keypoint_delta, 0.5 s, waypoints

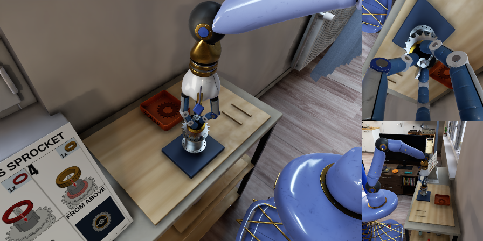R 53 464 426, -1 100 0, -80 -1 60, 26, tips 0 -15 146, 25 -10 147, -17 12 148. Camera 635, 2 75 66, 100 -2 0

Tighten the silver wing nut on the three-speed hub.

R500454501506500496493500506t500492500i500521499m494502499
